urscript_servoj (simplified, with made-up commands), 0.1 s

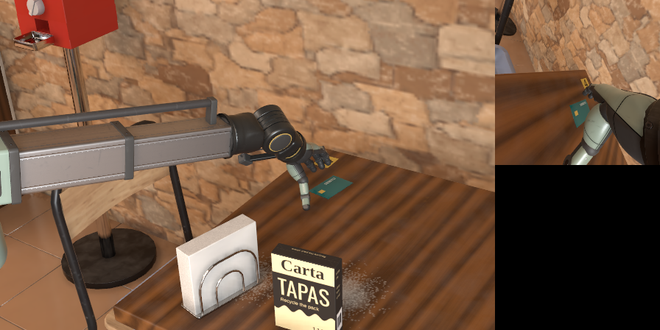R joints -64 81 168 168 23 -44 -69, 378 779 25, 34 14 -93, -41 91 -1, 96, tips 16 -37 107, 23 127 109, 4 130 109, -13 131 105. Torso joints 577. Camera 1129 -409 867, -54 69 -48, 81 58 -7
servoj([-1.1185, 1.4142, 0.168, 0.168, 0.3967, -0.7755, -1.1987])
rq_move(0)
set_thumb([0.016, -0.037, 0.107])
set_index([0.023, 0.127, 0.109])
set_middle([0.004, 0.130, 0.109])
set_ring([-0.013, 0.131, 0.105])
set_torso([0.577])

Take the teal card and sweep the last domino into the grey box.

servoj([-1.1466, 1.4397, 0.188, 0.188, 0.5265, -0.8286, -1.3200])
set_index([0.021, 0.129, 0.108])
set_ring([-0.013, 0.131, 0.104])
